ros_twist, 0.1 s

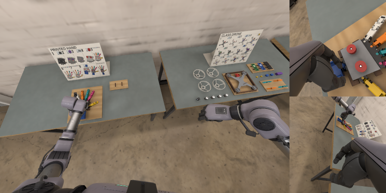R 349 -311 298, 0 0 -100, 9 100 0, 13, tips 15 27 124, 22 67 126, 5 44 74, -11 40 66, -27 38 59. L 367 549 50, 11 -26 -96, 35 -89 28, 11, tips 15 -27 124, 22 -62 124, 5 -43 73, -11 -40 65, -27 -38 59. Base. Camera 218 6 843, 39 4 -92, 11 -99 0

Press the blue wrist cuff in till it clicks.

right_twist: {linear: {x: 0.000, y: 0.000, z: 0.000}, angular: {x: 0.00, y: 0.00, z: 0.00}}
right_gripper: {position: 0.013}
right_thumb: {thumb_x: 0.000, thumb_y: 0.000, thumb_z: 0.000}
right_index: {index_x: 0.000, index_y: 0.000, index_z: 0.000}
right_middle: {middle_x: 0.000, middle_y: 0.000, middle_z: 0.000}
right_ring: {ring_x: 0.000, ring_y: 0.000, ring_z: 0.000}
right_little: {little_x: 0.000, little_y: 0.000, little_z: 0.000}
left_twist: {linear: {x: -0.002, y: 0.003, z: -0.030}, angular: {x: 0.00, y: 0.00, z: 0.00}}
left_gripper: {position: 0.009}
left_thumb: {thumb_x: 0.005, thumb_y: -0.038, thumb_z: -0.005}
left_index: {index_x: -0.001, index_y: 0.027, index_z: -0.007}
left_middle: {middle_x: 0.000, middle_y: -0.001, middle_z: -0.030}
left_ring: {ring_x: 0.000, ring_y: 0.000, ring_z: -0.024}
left_little: {little_x: 0.000, little_y: 0.000, little_z: -0.014}
cmd_vel: {linear: {x: 0.000, y: 0.000}, angular: {z: 0.00}}
